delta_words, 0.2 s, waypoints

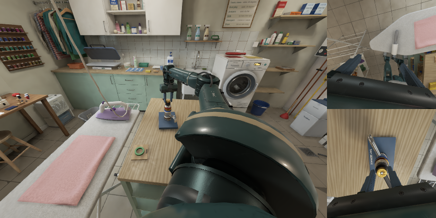R 34 375 684, 0 100 0, -96 0 -27, 35. L -515 138 -149, 0 100 0, 53 0 85, 110. Base. Head -58 33. Camera 565, 0 55 84, 100 0 0

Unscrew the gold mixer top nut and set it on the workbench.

R left 1 up 1 cw 43 L down 1 B500500500 E502500
